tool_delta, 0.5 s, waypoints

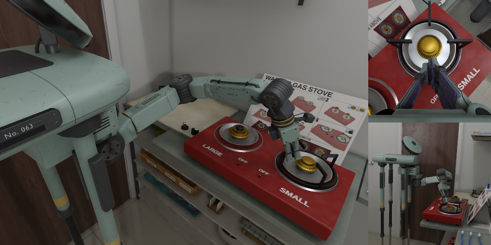R 374 472 566, 45 90 1, 2 0 -100, 5. Base. Camera 1459, 1 53 85, 100 -3 0

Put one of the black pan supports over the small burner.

R499500503500500500520
